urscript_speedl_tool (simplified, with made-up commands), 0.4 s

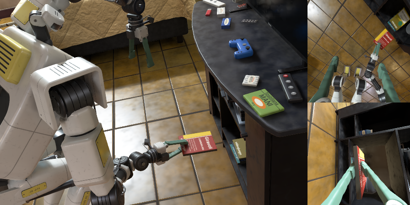R -52 1120 1217, 83 22 51, 19 -97 12, 12. L -185 713 1360, -7 100 -5, 64 0 -77, 124. Camera 1254, -10 57 81, 98 18 0

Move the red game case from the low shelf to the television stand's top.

right: speedl(in_tool([0.000, 0.025, -0.007, 0.00, 0.00, 0.00]), a=5)
right: rq_move(254)
left: speedl(in_tool([-0.004, 0.001, -0.025, 0.00, 0.00, 0.00]), a=5)
left: rq_move(0)
